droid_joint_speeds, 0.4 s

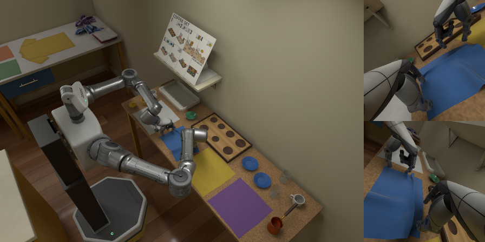R joints 57 80 -61 118 95 -44 -12, 595 -283 52, 1 3 -100, 52 85 3, 32, tips 13 17 134, 16 84 135, 7 47 80, -11 43 71. L joints 85 22 -75 105 -133 91 -83, 519 -113 39, 3 -3 -100, -100 7 -3, 32, tips 13 -18 134, 17 -84 135, 7 -47 80, -11 -44 72. Torso joints 651. Base. Camera -70 -1057 1360, 40 54 -74, 79 -61 -1

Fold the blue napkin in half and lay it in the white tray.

[0.03, -0.14, 0.02, -0.28, 0.42, -0.18, -0.75, 0.69, 0.000, 0.000, 0.000, 0.000, 0.000, 0.000, 0.000, 0.000, 0.000, 0.000, 0.000, 0.000, -0.03, -0.02, -0.04, -0.01, -0.05, -0.02, 0.02, 0.69, 0.000, 0.000, 0.000, 0.000, 0.000, 0.000, 0.000, 0.000, 0.000, 0.000, 0.000, 0.000, 0.001, 0.000, 0.000, 0.000]
